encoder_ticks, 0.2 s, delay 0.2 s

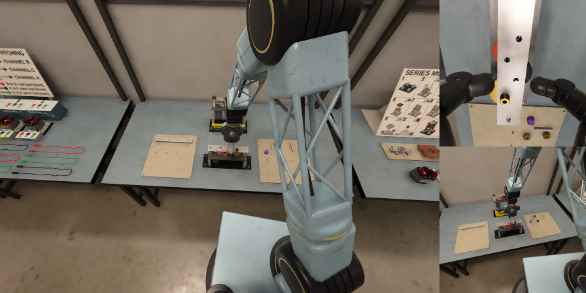R joints -33 33 -7 122 13 26 8, 544 257 1018, 0 3 -100, 99 13 0, 40, tips 0 -33 158, 30 109 169, 0 31 160, -30 108 169. Torso joints 651. Base. Camera 11 217 1791, 56 10 -82, 17 -98 0
1671,2418,1966,3432,2194,2345,2140,40,0,-33,158,30,109,169,0,31,160,-30,108,169,651,0,0,2048

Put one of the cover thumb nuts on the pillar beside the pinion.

1793,2405,1983,3437,2157,2352,1999,30,0,-27,158,30,125,157,0,26,160,-30,125,157,651,0,0,2048
